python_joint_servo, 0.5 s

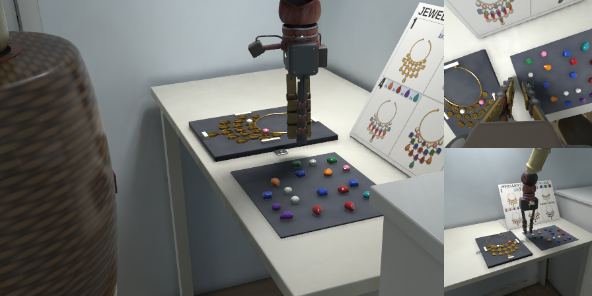R joints -16 44 34 75 1 26 40, 619 176 841, 0 1 -100, -42 -91 -1, 19. Torso joints 373. Camera 57 -674 1246, 39 83 -39, 89 -44 -6
arm.servo_j([-0.287, 0.766, 0.593, 1.313, 0.012, 0.457, 0.706])
arm.gripper.move(0.019)
torso.move(0.373)

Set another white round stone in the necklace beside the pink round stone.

arm.servo_j([-0.225, 0.774, 0.605, 1.317, -0.001, 0.438, 0.740])
